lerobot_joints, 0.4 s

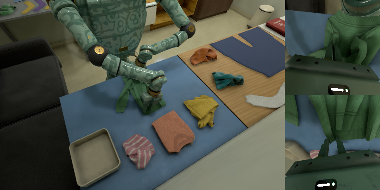R joints 71 -7 -99 49 87 -100 97, 520 -21 35, 17 -32 -93, 5 95 -32, 24. L joints 53 31 -97 117 64 -63 104, 263 -7 32, -4 -48 -88, 7 87 -48, 4. Torso joints 383. Base. Camera 843 -227 746, -49 26 -83, 45 89 2
{"right_j1.pos": 70.6, "right_j2.pos": -7.2, "right_j3.pos": -98.7, "right_j4.pos": 48.9, "right_j5.pos": 87.1, "right_j6.pos": -99.7, "right_j7.pos": 96.9, "right_grip.pos": 22, "left_j1.pos": 53.2, "left_j2.pos": 30.6, "left_j3.pos": -97.4, "left_j4.pos": 117.0, "left_j5.pos": 63.6, "left_j6.pos": -63.5, "left_j7.pos": 103.7, "left_grip.pos": 4, "t1.pos": 382.6, "forward.pos": 0.0, "left.pos": 0.0, "turn_left.pos": 0.0}

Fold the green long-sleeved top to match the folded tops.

{"right_j1.pos": 72.9, "right_j2.pos": -4.1, "right_j3.pos": -96.9, "right_j4.pos": 55.9, "right_j5.pos": 89.6, "right_j6.pos": -102.8, "right_j7.pos": 99.7, "right_grip.pos": 22, "left_j1.pos": 53.2, "left_j2.pos": 30.6, "left_j3.pos": -97.4, "left_j4.pos": 117.0, "left_j5.pos": 63.6, "left_j6.pos": -63.4, "left_j7.pos": 103.7, "left_grip.pos": 6, "t1.pos": 382.6, "forward.pos": -0.1, "left.pos": 0.1, "turn_left.pos": 0.0}
